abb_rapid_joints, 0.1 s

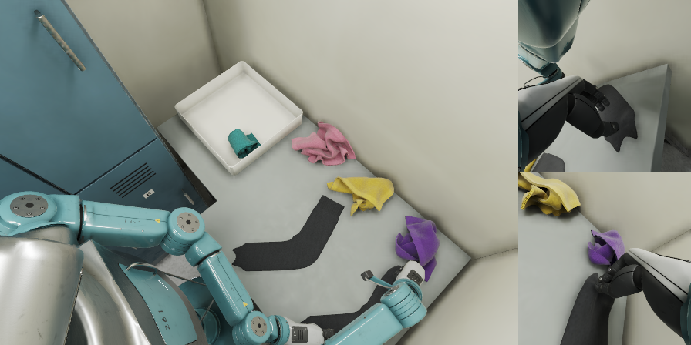R joints 42 12 2 65 11 -65 -4, 633 -328 841, 0 0 -100, 100 -4 0, 0, tips 12 45 124, 21 44 123, 1 50 126. L joints 53 -20 -98 71 0 -59 71, 350 -282 844, 21 -19 -96, -71 64 -29, 36, tips 15 -21 124, 21 -72 125, 4 -72 126. Torso joints 334. Base. Camera 323 -181 1744, 23 37 -90, 76 -64 -7
T_ROB_R: MoveAbsJ [41.6,11.8,1.5,65.2,11.4,-64.7,-4.2], vmax, fine, tool0;
T_ROB_R: g_MoveTo 0.0;
T_ROB_R: Set_thumb [12.0,44.9,123.6];
T_ROB_R: Set_index [21.1,44.1,123.5];
T_ROB_R: Set_middle [1.5,50.0,125.7];
T_ROB_L: MoveAbsJ [52.9,-20.1,-98.4,71.5,-0.4,-58.8,71.2], vmax, fine, tool0;
T_ROB_L: g_MoveTo 36.3;
T_ROB_L: Set_thumb [15.1,-20.8,124.0];
T_ROB_L: Set_index [20.7,-72.0,125.0];
T_ROB_L: Set_middle [3.7,-72.1,125.6];
Set_torso [333.9];
Set_base [0.0,0.0,0.0];

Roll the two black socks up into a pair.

T_ROB_R: Set_thumb [18.3,71.1,110.5];
T_ROB_R: Set_index [18.8,29.1,115.9];
T_ROB_R: Set_middle [4.7,38.9,119.7];
T_ROB_L: MoveAbsJ [53.3,-20.5,-100.0,70.0,-0.4,-57.7,72.9], vmax, fine, tool0;
T_ROB_L: g_MoveTo 36.6;
T_ROB_L: Set_thumb [14.8,-21.0,124.0];
T_ROB_L: Set_index [20.6,-72.1,125.0];
T_ROB_L: Set_middle [3.8,-72.1,125.6];
Set_base [0.0,0.1,0.0];
